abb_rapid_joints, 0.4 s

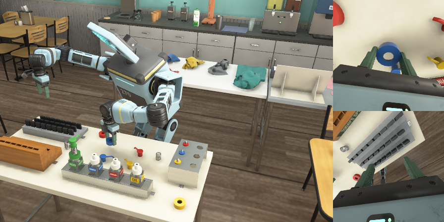R joints 137 48 -97 89 105 -100 41, 531 -302 252, 0 0 -100, 1 -100 0, 75. L joints 120 40 -103 123 -91 80 80, 398 147 67, 0 0 -100, 6 100 0, 55. Torso joints 427. Base. Camera 1230 1304 1049, -65 -58 -49, -68 74 3
T_ROB_R: MoveAbsJ [136.7,48.2,-97.1,89.3,104.6,-99.6,40.9], vmax, fine, tool0;
T_ROB_R: g_MoveTo 74.5;
T_ROB_L: MoveAbsJ [120.1,39.8,-103.2,123.0,-91.4,79.7,79.5], vmax, fine, tool0;
T_ROB_L: g_MoveTo 55.2;
Set_torso [427.2];
Set_base [0.0,0.0,0.0];

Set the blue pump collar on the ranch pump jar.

T_ROB_R: MoveAbsJ [136.9,48.2,-97.0,89.3,104.6,-99.7,40.9], vmax, fine, tool0;
T_ROB_L: MoveAbsJ [126.1,43.6,-100.9,111.8,-83.4,84.5,102.6], vmax, fine, tool0;
T_ROB_L: g_MoveTo 51.9;
Set_torso [426.3];
Set_base [0.1,0.3,0.0];
